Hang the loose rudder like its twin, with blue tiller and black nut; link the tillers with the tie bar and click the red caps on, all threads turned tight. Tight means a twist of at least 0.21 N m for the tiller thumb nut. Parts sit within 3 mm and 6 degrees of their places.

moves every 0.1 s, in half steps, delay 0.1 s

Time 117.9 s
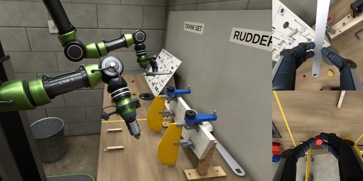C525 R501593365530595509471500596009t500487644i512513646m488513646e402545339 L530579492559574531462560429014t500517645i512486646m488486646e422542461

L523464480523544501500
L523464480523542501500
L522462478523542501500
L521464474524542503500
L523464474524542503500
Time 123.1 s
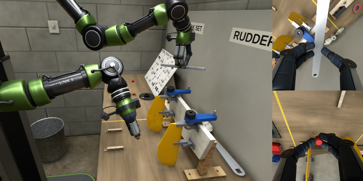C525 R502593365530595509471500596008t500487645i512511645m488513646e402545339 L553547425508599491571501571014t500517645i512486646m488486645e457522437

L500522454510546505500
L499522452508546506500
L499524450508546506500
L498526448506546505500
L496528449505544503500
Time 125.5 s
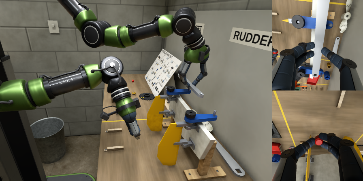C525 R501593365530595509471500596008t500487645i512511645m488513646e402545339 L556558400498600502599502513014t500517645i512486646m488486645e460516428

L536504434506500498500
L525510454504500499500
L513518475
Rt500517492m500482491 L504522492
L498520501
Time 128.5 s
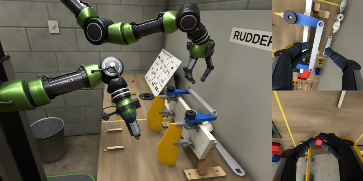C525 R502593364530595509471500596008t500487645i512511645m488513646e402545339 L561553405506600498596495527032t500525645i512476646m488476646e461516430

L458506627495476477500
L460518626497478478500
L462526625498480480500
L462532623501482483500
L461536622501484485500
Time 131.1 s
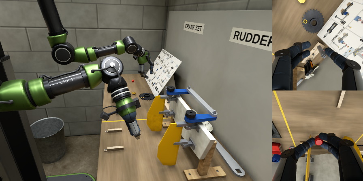C525 R501593365530595509471500596008t500487645i512511645m488513646e402545339 L521585498531595510570470565033t500525645i512475647m488475647e409545457

B500522500
B500538499
B500549499
B500553499
B500549500
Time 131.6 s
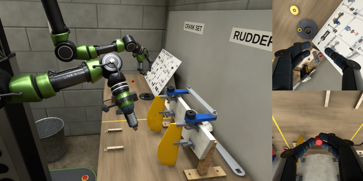C525 R499593380530595509472500596008t500487645i512511645m488513646e400545352 L520585513531595510570470564033t500525645i512475647m488475647e408545470

B500539500
B500524500
hold
hold
hold
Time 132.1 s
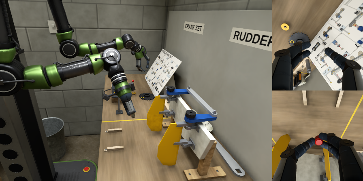C525 R497593395530595508472500596008t500487645i512511645m488513646e398545369 L518585528531595510571470564033t500525645i512475647m488475647e405545487

hold
hold
hold
hold
hold
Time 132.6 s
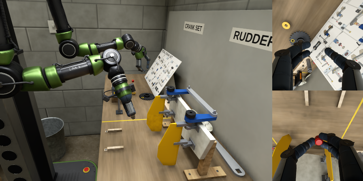C525 R497593394530595509472500596008t500487645i512511645m488513646e398545369 L518585527531595510570470564033t500525645i512475647m488475647e405545486

hold
hold
hold
hold
L488510523500494500500t500498500i500502500m500502500
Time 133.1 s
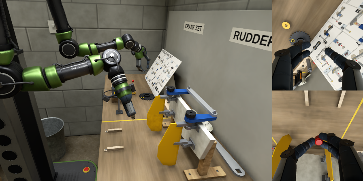C525 R497593394530595509472500596008t500487645i512511645m488513646e398545369 L518585527531595510571470564033t500525645i512475647m488475647e405545486

L477522547499488498500t500496499i500504499m500504499
L462538573499482498500t500498500i500502500m500502500
L453548589499478498500t500495499i500505499m500505499
L444554600499474498500t500501501i500499500m500499500
L441556605501470497500i500499500m500499500
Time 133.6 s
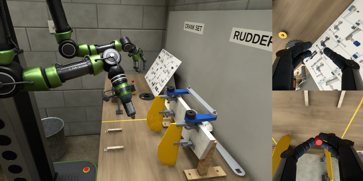C525 R497593394530595509472500596008t500487645i512511645m488513646e398545369 L513590537531594512564470570027t500522645i512478647m488478646e404545487

L442558607500470500500
L444558606498468501500
L447556605495470504500
L450554600493470504500
L456546587492474507500
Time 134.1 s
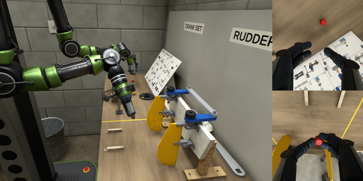C525 R497593394530595509472500596008t500487645i512511645m488513646e398545369 L500603560527595517547471583029t500524646i512478646m488478646e404545490

L465534568491478505500
L477518541
hold
L495500504501498502500
hold
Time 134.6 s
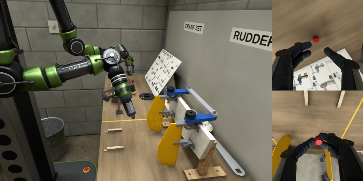C525 R497593395530595509472500596008t500487645i512511645m488513646e398545369 L493610573523596515536478591029t500524646i512478646m488478646e409543496

hold
L503506501495500506500
L508516504490500514500
L513528508482500523500
Rt500518491i500490496 L516538510476500529500
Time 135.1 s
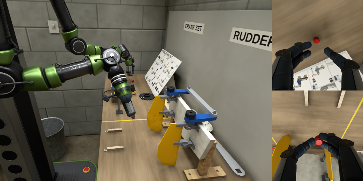C525 R497593394530595509472500596008t500487645i512511645m488513646e398545369 L494612574517598512537482591029t500524646i512478646m488478646e411543497

L516540510474500529500
L513538508477500526500
L508536506483500520500
L503536503489500512500
L500536500
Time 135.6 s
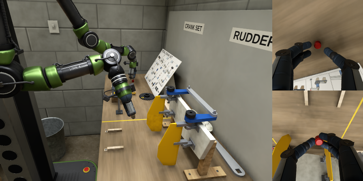C525 R498593395530595509472500596008t500487644i512511646m488513646e398545369 L497620576500600496538504592029t500524646i512478646m488478646e426535510

L499534498499500503500
L499524498
hold
hold
hold
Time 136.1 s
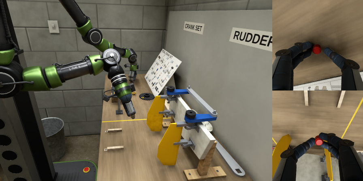C525 R497593394530595509472500596008t500487644i512511646m488513646e398545369 L497627576497600494538507592029t500523646i512478646m488478646e432531514

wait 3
L499498496
hold
hold
L499498498
hold
hold
Lt500495500i500505500m500504500
hold
Lt500494500m500505500
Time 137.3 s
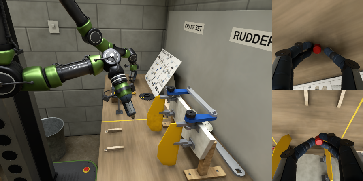C525 R497593394530595509472500596008t500487644i512512646m488513646e398545369 L497627576497600494538507592028t500523646i512478646m488478646e432531514

Lt500495500i500505500m500505500
Lt500495500i500505500m500504500
Lt500495500i500505500m500505500
Lt500497500i500502500m500505500
Lt500500499i500500499
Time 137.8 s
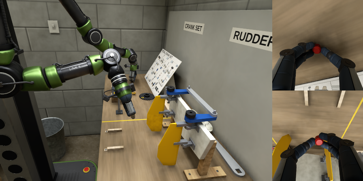C525 R497593394530595509472500596008t500487644i512512646m488513646e398545369 L497627576497600494538507592015t500516646i512484647m488484646e432531514

Lt500500499i500500499m500505500
Rt500517493i500489496m500481491 Lt500491496i500507497m500505498
Lt500483493i500513496m500509496
Lt500483493m500509495
hold
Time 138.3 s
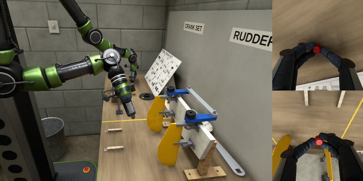C525 R497593394530595509472500596008t500487645i512511646m488513646e398545369 L497627576497600494538507592010t500514645i512485646m488488646e432531514

Li500513495m500510496
Lt500487495i500514495
hold
hold
R517482495499500498500 L497480499
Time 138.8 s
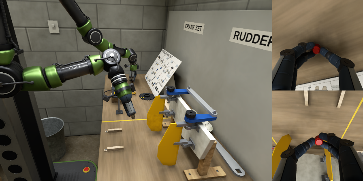C525 R497593394530595509472500596008t500487645i512511646m488513646e398545369 L497627576497600494538507592009t500513645i512485647m488488646e432531514

R536464488497498499500 L499462496
R562442482497498497500 L508440485503504495500
R574430476495498497500 L517430467507508489500
R586420473493500498500 L529424438513514481500
R591416469494502500500 L533422412519518475500t500484493i500515494m500511495
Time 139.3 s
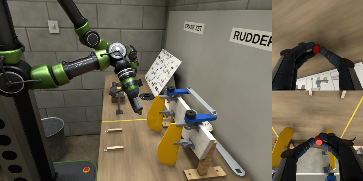C525 R506585393531595508471502596008t500487645i512511646m488513646e405546372 L499619574499600495540504592009t500513645i512485647m488488646e427535510

R595418470495502504500 L531422394521522472500t500482492i500517493m500513494
R600420470495504506500 L525422387521522474500t500481491i500518493m500514494
R602422472495504510500 L519420387520522477500i500518492
R605426473496504514500 L517420388519522479500
R609432474499502517500 L517418390515522481500
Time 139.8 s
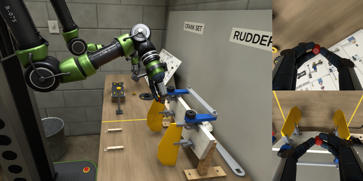C525 R525569387529596504472505596008t500487645i512511646m488513646e428543379 L505604556515599508550485585008t500512645i512485647m488489646e411543493

R612440471500498521500 L517418390512522484500
R616452461503496524500 L518418391507522489500
R615464453505492528500 L520420391504522492500
R607482441508488527500 L522422392500522494500
R592496433510484524500 L524422390499522496500
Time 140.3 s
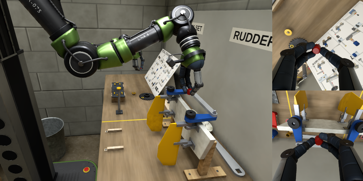C525 R551556380511599504470500596008t500487645i512511646m488513646e459530382 L511585531529595514562470573008t500512645i512485646m488489646e401545485

R569510434510484520500 L522424390497520499500
R547514443509488514500 L519428395496520501500
R523512466506492506500 L515440409494518502500
R508506485 L510454427494514502500
L503472455494510502500
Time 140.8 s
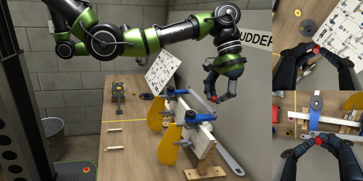C525 R566558368496599510462489592008t500487645i512511646m488513646e477515376 L516569508532594509571470563008t500512645i512485646m488489646e403545484

L500486479
hold
hold
hold
hold
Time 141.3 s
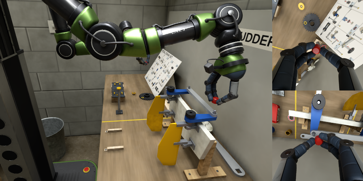C525 R567558368496599511461489592008t500487645i512511646m488513646e477515375 L517566502531595505574472561008t500512645i512485646m488489646e404545483

hold
hold
L497500503
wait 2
L498498501
hold
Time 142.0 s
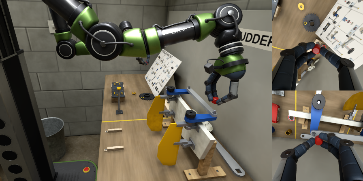C525 R567558368496599511461489592008t500487645i512511646m488513646e476515375 L517566503531595505574473561008t500512645i512485646m488489646e404545483

hold
R498508494494500502500t500526485i500482491m500476487
R500518487489500504500t500529483i500480490m500474486
R500526487488500502500t500529482i500479489m500473485
R499528492492500501500t500529483i500479490
R499524496
R497520499m500472485
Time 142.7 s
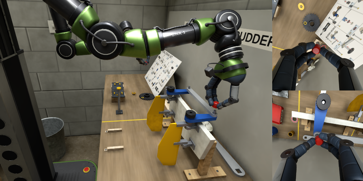C525 R567562366495600505462493592007t500488644i512511646m488513646e477515376 L517566503531595505574472561008t500512645i512485646m488489646e404545484

R497518499
R496516499 Lt500482492i500519492m500514494
R496512499
hold
hold
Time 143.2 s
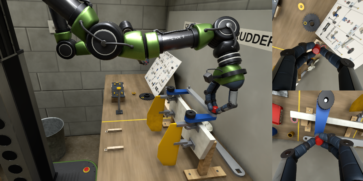C525 R567566366495600504462494592007t500488644i512511646m488513646e477515376 L517566503531595505574472561008t500512645i512485646m488489646e404545484

hold
hold
hold
R496510501
R496520501
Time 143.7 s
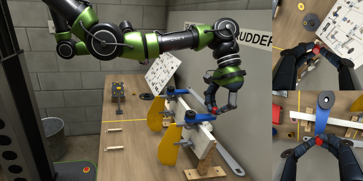C525 R567567366495600504462494592007t500488644i512511646m488513646e476516376 L517566503531595505574472561008t500512645i512485646m488489646e404545484

R496530501
R494538500
R494538500t500529482i500477488m500475488
hold
hold
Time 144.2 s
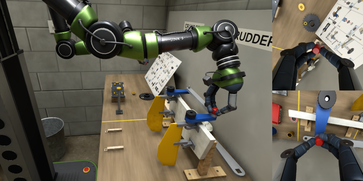C525 R568568366496600504461494592006t500489644i512511645m488513645e477515376 L516566503531595505574472561008t500512645i512485646m488489646e404545484

R493532498
R493522498
R493510498
R494498500
R494488500
